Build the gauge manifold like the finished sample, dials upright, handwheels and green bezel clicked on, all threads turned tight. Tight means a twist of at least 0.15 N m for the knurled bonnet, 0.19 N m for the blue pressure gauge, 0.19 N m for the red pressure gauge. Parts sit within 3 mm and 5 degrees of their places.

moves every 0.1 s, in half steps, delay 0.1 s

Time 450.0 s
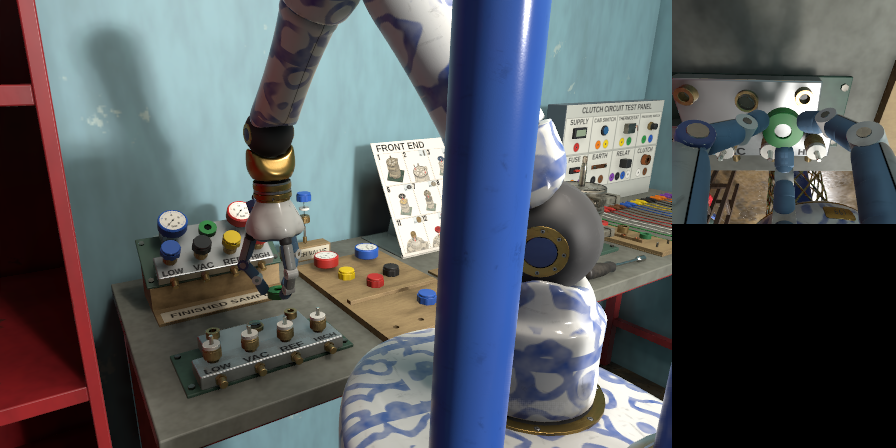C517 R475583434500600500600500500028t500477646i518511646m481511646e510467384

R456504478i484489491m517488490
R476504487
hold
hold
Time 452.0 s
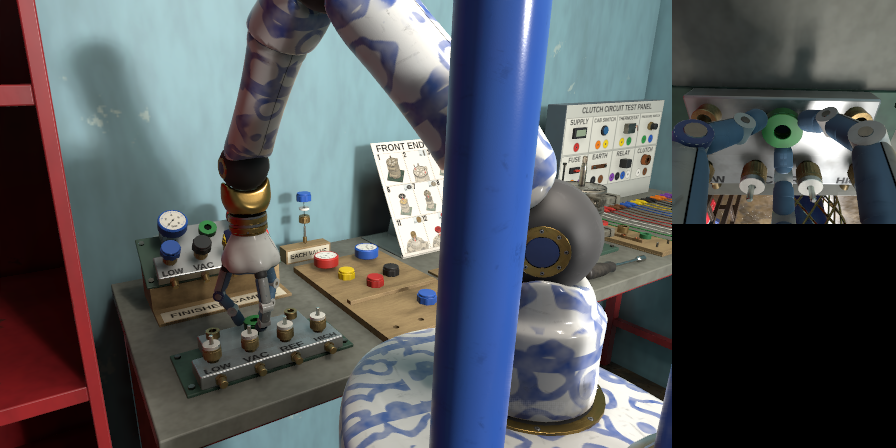C517 R468594431500600500600500500032t500475646i520511646m479512646e501474385

hold
R498502499
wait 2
Rt500502500i498499500m502498499
Rt500508497i490495496m510494495
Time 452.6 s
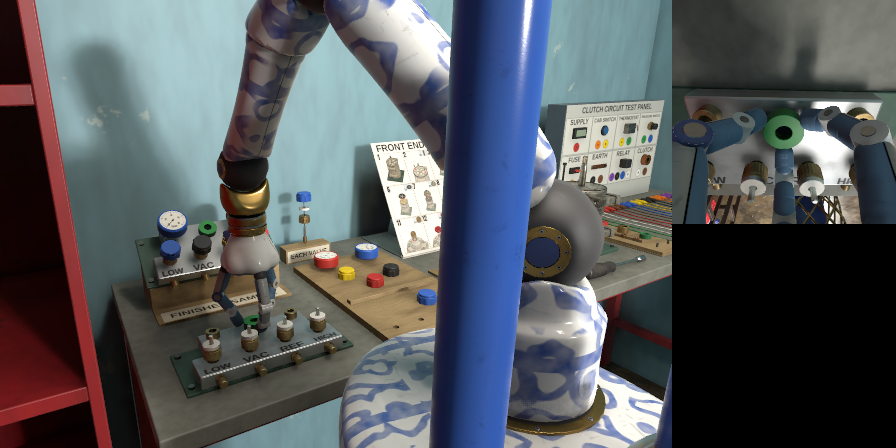C517 R467595431500600500600500500033t500475646i521512646m479512646e501474385

Rt500514494i483491492m517490491
Rt500515493i481489490m519488490
Rm519489491
Rt500513495
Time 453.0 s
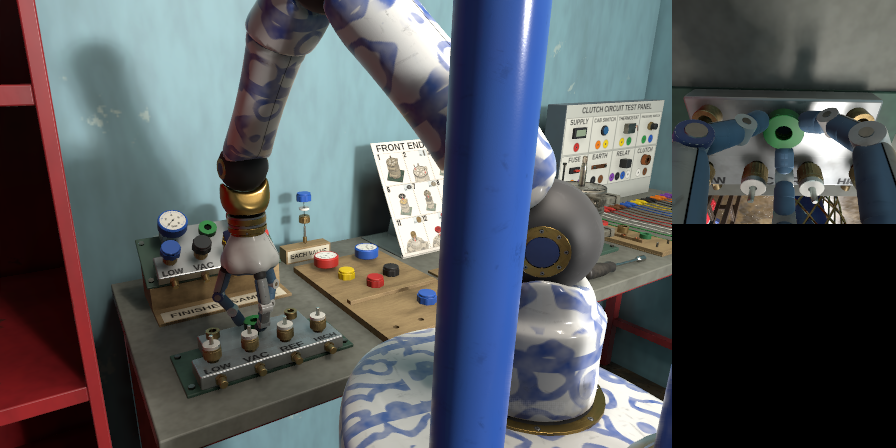C517 R467595431500600500600500500029t500477645i519511645m481511645e501474385

Ri483489491
hold
hold
R500508500t500521490i474484483m527484483
R500516500t500526485i468481476m532481476
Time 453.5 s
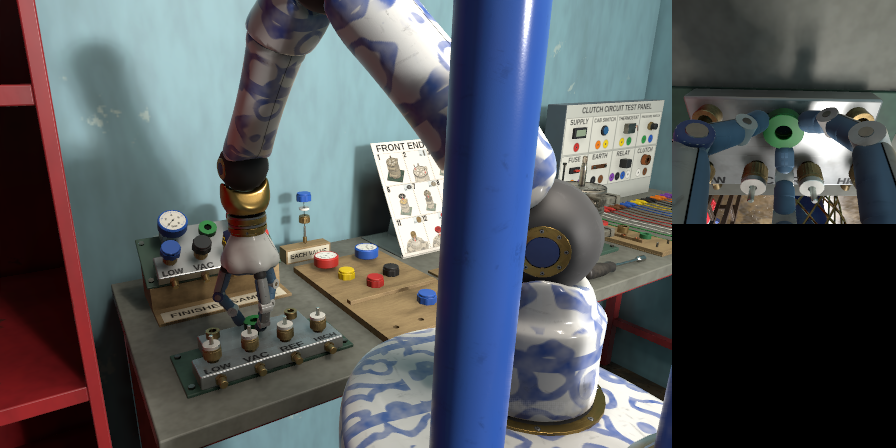C517 R467595431500600500600500500029t500477645i519511645m481511645e501474385

R501522498t500527485i468480476m533481475
R501528498i468481477m533480476
R500528500
R500526500
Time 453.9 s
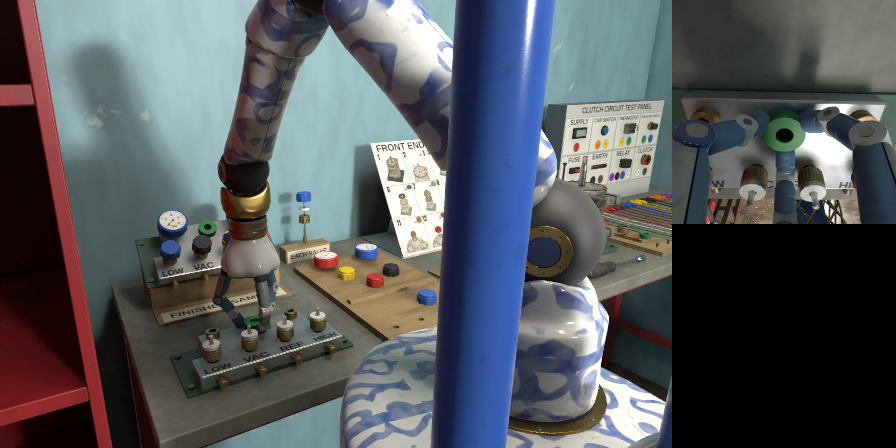C517 R467596430499600500600501500028t500478645i519511644m482512644e500474386

R500526500
R500524500
R500512500
R500500500
R500498500
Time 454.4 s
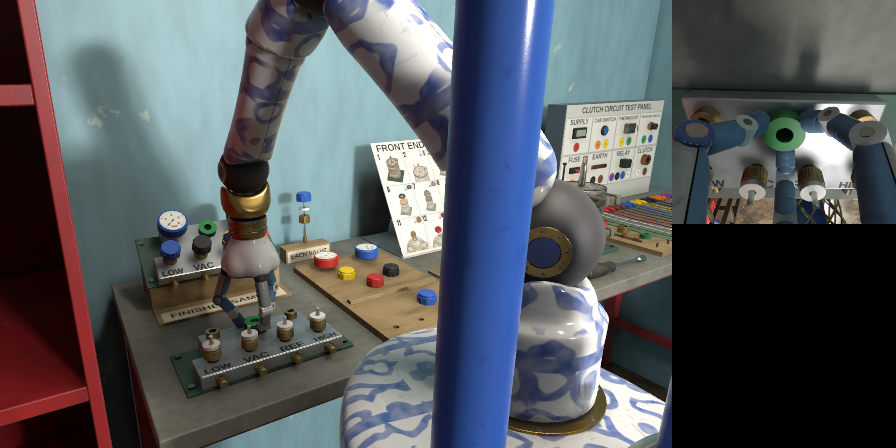C517 R467596430500600500600500500028t500478645i519511645m482512645e500475386

R500496500
hold
hold
R500506500
R500512500
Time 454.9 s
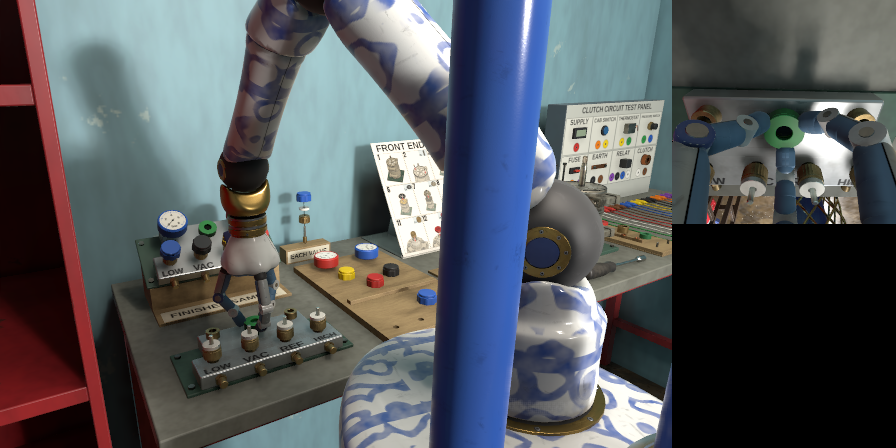C517 R467595431500600500600500500028t500478645i519511645m482512645e501474385

R500522500
R500532500
R500532500
R500532500
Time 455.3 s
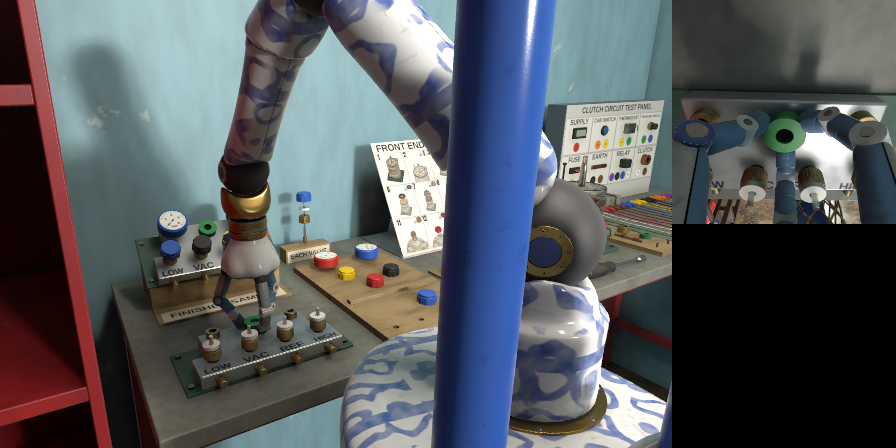C517 R467596430499600500600501500028t500478644i520511644m482512645e500475386

hold
R500526500
R500512500
R500498500
R500494500
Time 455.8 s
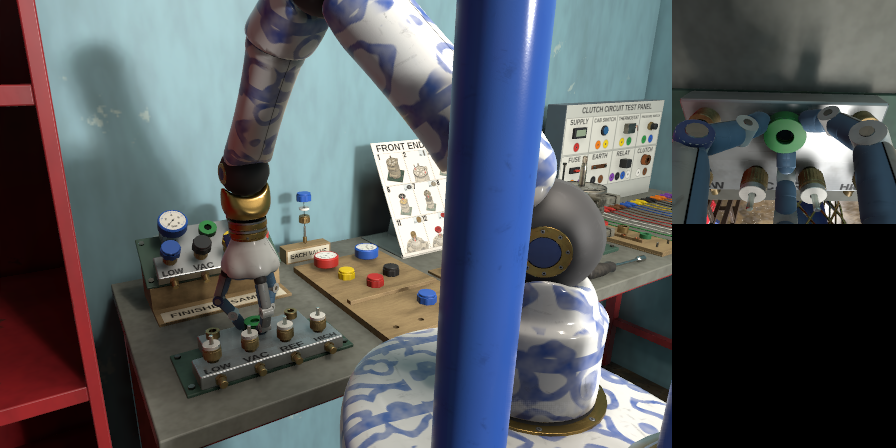C517 R467596430499600500600501500028t500479644i520511645m483513644e500475386

R500492500
hold
hold
Rt500520490i473485483m525484483
Rt500507497i490494496m509494496
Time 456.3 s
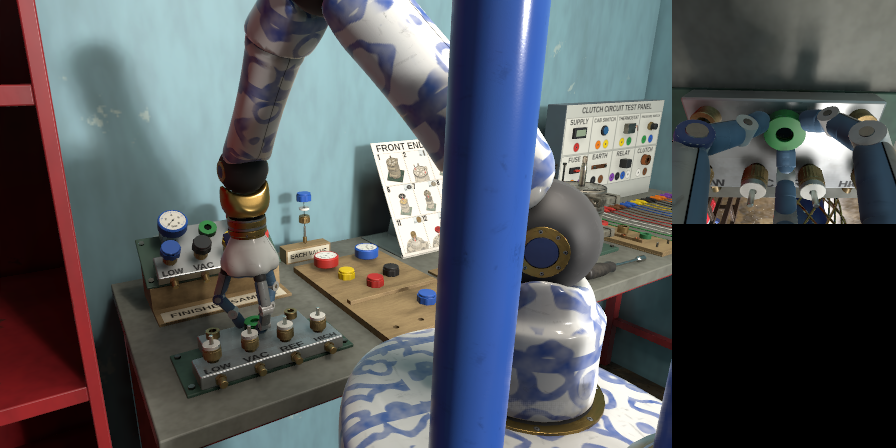C517 R467596430500600500600500500028t500478645i520511645m482512645e500474385

R500494500t500499500i501500500m500500501
Rt500499500i501500500m499500500
Rt500499499i501501499m499501499
Rt500498500i501501500m499501499
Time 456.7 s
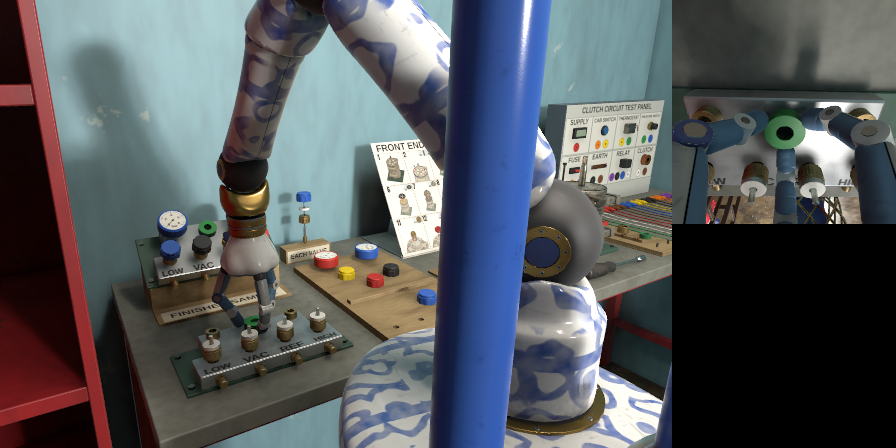C517 R467595430500600500600500500033t500476645i522512646m480514646e501474385

Rt500494501i504503500m494503500
Rt500487501i510506500m488506500
Rt500485501i513507501m485507501
Ri510506501
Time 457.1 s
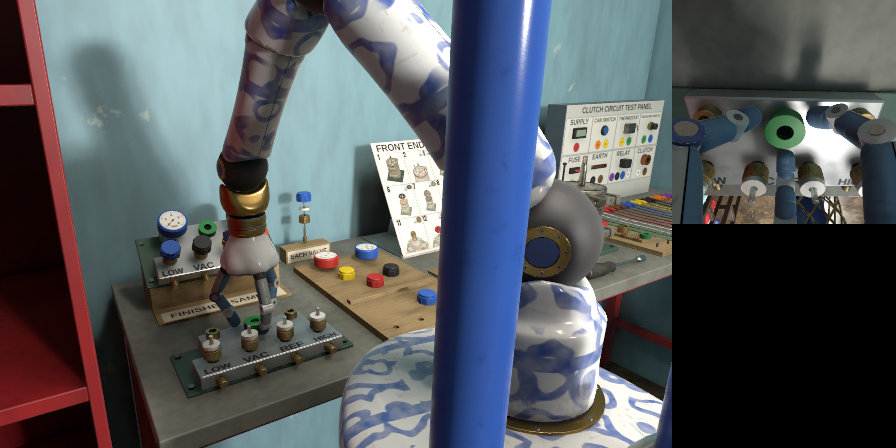C517 R467595430500600500600500500050t500467646i528516646m473518646e501474385

Rt500494500
Ri503502500m497501500
R500498500
R500488500
